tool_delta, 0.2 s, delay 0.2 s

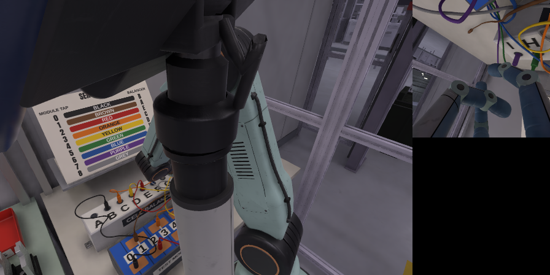R -46 542 642, 34 62 71, -89 -1 45, 29, tips 0 29 102, 16 10 147, -17 10 147. Base. Camera 742, 2 54 84, 100 -3 0

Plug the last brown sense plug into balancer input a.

R478492569507501446499t500500500i500500500m500499500 B500500500
